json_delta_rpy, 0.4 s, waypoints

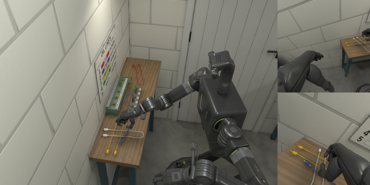R 530 -30 86, 25 19 -95, 95 -26 19, 11, tips 17 29 106, 17 66 107, 6 43 74, -10 41 66, -22 39 59. L 347 402 257, 0 -34 -94, -100 0 0, 96, tips 15 12 123, 21 -106 124, 4 -106 125, -13 -107 122, -28 -104 102. Base. Camera 522 955 1296, -6 -73 -69, -100 8 0

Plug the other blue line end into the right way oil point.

{"right": {"position": {"x": 16.8, "y": 41.6, "z": -69.7}, "rotation": {"roll": 12.3, "pitch": 10.4, "yaw": -12.3}, "grip": 0.11, "thumb": {"thumb_x": -0.6, "thumb_y": 0.1, "thumb_z": 0.5}, "index": {"index_x": -0.4, "index_y": -0.3, "index_z": -0.1}, "middle": {"middle_x": -0.8, "middle_y": 0.7, "middle_z": 0.2}, "ring": {"ring_x": 0.0, "ring_y": 0.1, "ring_z": 0.1}, "little": {"little_x": 0.4, "little_y": 0.4, "little_z": -0.3}}, "left": {"position": {"x": -0.3, "y": 0.0, "z": -0.2}}, "base": {"forward": 0.0, "left": -0.1, "turn_left": 0.0}}
